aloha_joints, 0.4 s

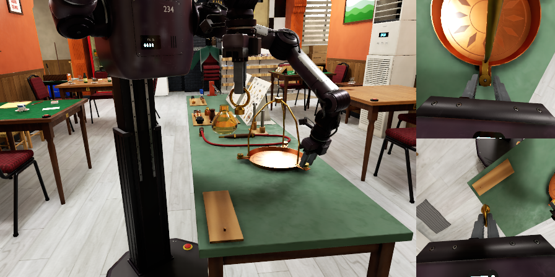R joints 125 4 -115 93 -66 34 -30, 457 32 394, 0 0 -100, -47 88 0, 6. L joints 64 54 -108 58 -70 6 -92, 358 490 43, -37 6 -93, 15 99 0, 32. Torso joints 812. Base. Camera 955 -445 492, -76 57 -31, 61 79 -3
[1.115, 0.946, -1.879, 1.011, -1.230, 0.096, -1.610, 0.29, 2.188, 0.069, -2.003, 1.614, -1.160, 0.597, -0.526, 0.06, 0.812, 0.000, 0.000, 0.000]

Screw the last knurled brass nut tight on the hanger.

[0.945, 0.997, -1.611, 0.812, -1.245, 0.345, -1.022, 0.29, 2.188, 0.070, -2.002, 1.616, -1.160, 0.597, -0.526, 0.00, 0.812, 0.000, 0.000, 0.000]
